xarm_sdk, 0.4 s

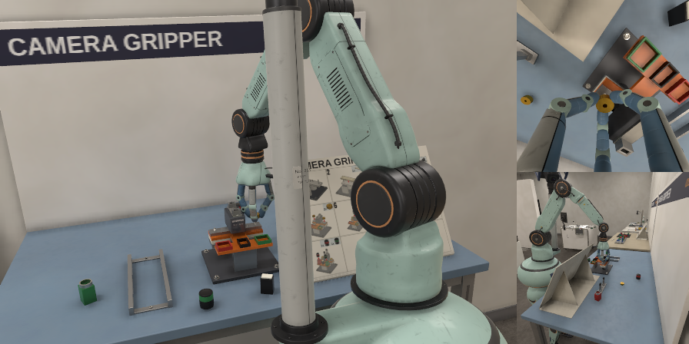R 423 135 116, -1 0 -100, -14 99 0, 19, tips 0 -15 146, 17 10 146, -16 9 146. Base. Camera -625 420 574, 92 -26 -30, -29 -96 -4
arm.set_servo_cartesian([422.7, 134.8, 116.2, -179.9, -0.9, -172.2])
arm.set_gripper_position(114)
arm.move_thumb(0.0, -14.6, 146.5)
arm.move_index(17.2, 10.1, 146.2)
arm.move_middle(-15.8, 8.8, 145.6)
base.move(0.0, 0.0, 0.0)

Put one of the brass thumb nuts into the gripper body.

arm.set_servo_cartesian([423.5, 134.4, 107.2, -179.7, -0.5, -172.2])
arm.set_gripper_position(25)
arm.move_thumb(1.0, -6.6, 143.3)
arm.move_index(3.3, 1.7, 138.8)
arm.move_middle(-6.8, 4.9, 142.6)
base.move(-0.1, 0.0, 0.0)
